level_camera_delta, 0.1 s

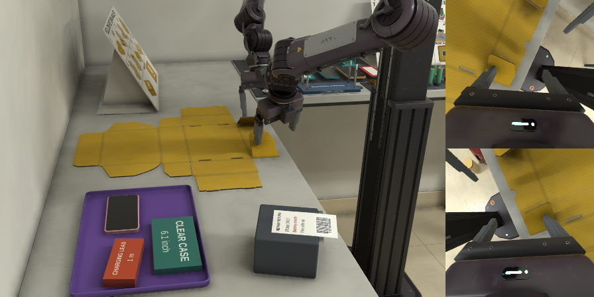R 120 544 1440, 8 91 -40, -97 17 19, 100. L 141 544 1294, -4 92 40, 87 -16 47, 100. Base. Camera 594, 0 42 91, 100 0 0

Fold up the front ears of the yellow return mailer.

R496480522510500502500 L503480477491500498500 B500500500
